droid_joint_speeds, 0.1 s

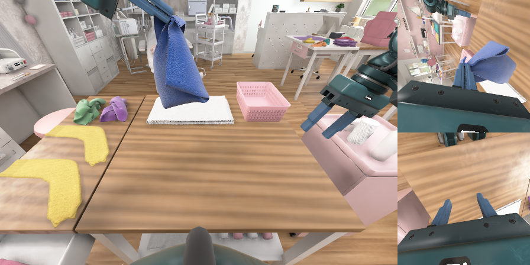R joints 97 70 -78 103 -67 95 -142, 422 -297 1031, 1 34 -94, 1 94 34, 60. L joints 110 42 -69 90 123 -69 65, 484 64 1260, 25 -80 -55, 0 57 -82, 3. Torso joints 341. Base. Head 0 40. Camera 114 0 1279, 77 0 -64, 0 -100 0

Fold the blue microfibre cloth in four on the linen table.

[0.00, 0.00, 0.00, 0.00, 0.00, 0.00, 0.00, 0.46, 0.00, 0.00, 0.00, 0.00, 0.00, 0.00, 0.00, 1.00, 0.000, 0.000, 0.000, 0.00, 0.00, 0.00]
